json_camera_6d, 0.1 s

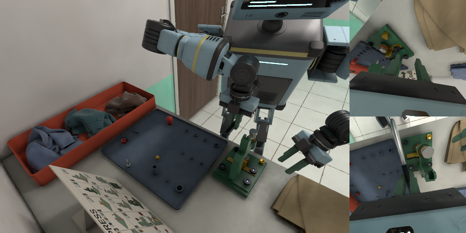R 209 28 684, 4 77 63, 77 38 -51, 11. L 387 168 672, -53 68 51, 7 64 -77, 40. Base. Camera 701, -5 -77 -64
{"right": {"position": [0.209, 0.028, 0.684], "rotation": [0.631, -0.510, 0.584, 0.775, 0.379, -0.506], "gripper": 0.011}, "left": {"position": [0.387, 0.168, 0.672], "rotation": [0.846, 0.368, 0.387, 0.074, 0.636, -0.768], "gripper": 0.040}, "base": [0.000, 0.000, 0.000]}

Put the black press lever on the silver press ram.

{"right": {"position": [0.253, 0.021, 0.667], "rotation": [0.641, -0.505, 0.577, 0.766, 0.379, -0.519], "gripper": 0.000}, "left": {"position": [0.387, 0.168, 0.672], "rotation": [0.846, 0.368, 0.387, 0.074, 0.636, -0.768], "gripper": 0.040}, "base": [0.000, 0.000, 0.000]}
